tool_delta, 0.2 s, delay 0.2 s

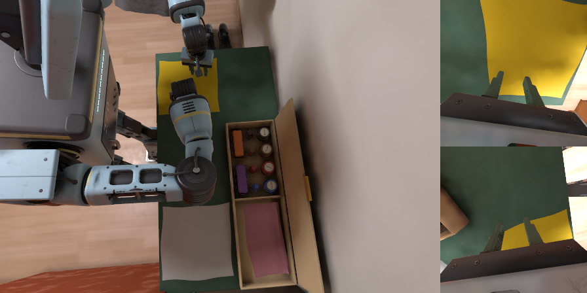R -108 965 385, 0 100 0, -99 0 12, 42. L -82 964 575, 0 100 0, -99 0 13, 42. Base. Camera 1039, 0 96 27, 100 0 0

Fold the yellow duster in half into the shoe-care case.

B500500511
